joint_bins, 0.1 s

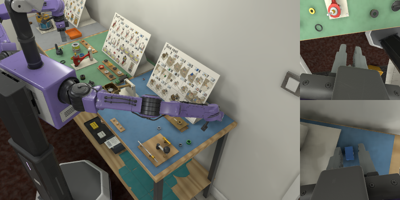R joints 92 68 47 43 1 -41 -60, 594 -680 21, 71 6 -71, 8 -100 0, 34. L joints 155 60 39 112 -26 -108 36, 436 298 257, 0 0 -100, -60 -80 0, 17. Torso joints 720. Base. Camera -447 -950 1043, 61 42 -67, 57 -82 0

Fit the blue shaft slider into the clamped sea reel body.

128 128 128 128 128 128 128 0 128 128 128 128 128 128 128 47 128 128 128 128
